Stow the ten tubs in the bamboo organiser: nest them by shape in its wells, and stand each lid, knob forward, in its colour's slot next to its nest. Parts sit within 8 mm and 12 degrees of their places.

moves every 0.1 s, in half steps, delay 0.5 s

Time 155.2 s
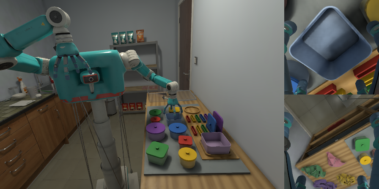C520 R424524403499600500599501514126t500427623i572500623m500572623r428500623e358498398 L553632500502600499502501600121t500568623i568500623m500433623r433500623e510566559

Li488500500r512500500
L499500502t500500501i498500501m500502501r502500501
Lt500496502i492500503m500509503r509500503
L500492500t500491502i484500503m500517503r517500503
L501480498t500489501i483500502m500519502r518500502
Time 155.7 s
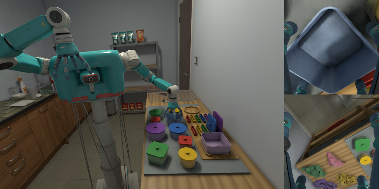C520 R423524403499600500599501514126t500427623i572500623m500572623r428500623e358498398 L553640500501600499502501600116t500564623i565500623m500435623r435500623e509569557

L506456490t500490501
L513432477
L524420458m500517502r517500502
L533420440
L541438426
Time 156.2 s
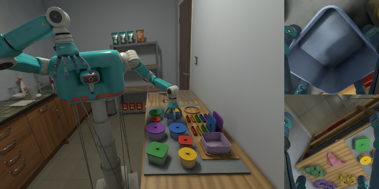C520 R423524403499600500599501514126t500427623i572500623m500572623r428500623e358498398 L553640500501600499502501600109t500561624i561500624m500438624r439500624e509569557

L547458415500502500500e571512430
L552472409e570516416
L551482406500502500500
L551488404500502500500
L553490405500502500500
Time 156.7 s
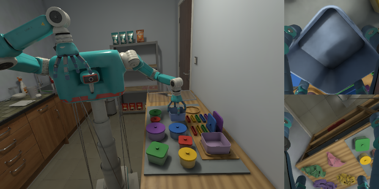C520 R423524404499600500599501514126t500427623i572500623m500572623r428500623e358498398 L559621489501600499502501600109t500560624i561500624m500438624r439500624e520565554

L553494407500502500500
L553496407
L553498405500502500500
L551498404
L551500404498502499500
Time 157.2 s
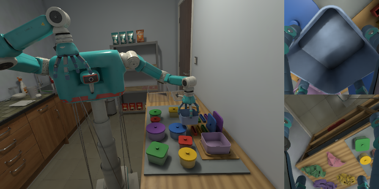C520 R423524403499600500599501514126t500427623i572500623m500572623r428500623e358498398 L572616463501600499504501600109t500560624i561500624m500438624r439500624e538568531

L550502408
L545506421
L535510439
L518508466
L506500491
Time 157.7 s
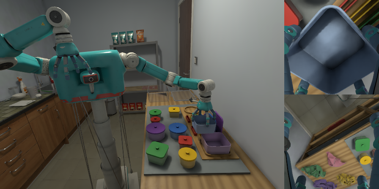C520 R424524403499600500599501514126t500427623i572500623m500572623r428500623e358498398 L587615436500600500505500600109t500560624i561500624m500438624r439500624e549566502

hold
L499496504500502500500
L499498502
hold
hold
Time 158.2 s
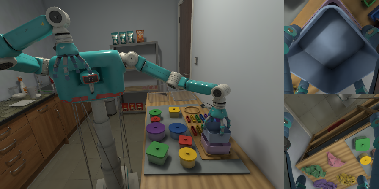C520 R423524403499600500599501514126t500427623i572500623m500572623r428500623e358498398 L596618420500600499506501600109t500560624i561500624m500438624r439500624e550561477

hold
hold
L499496504
hold
hold
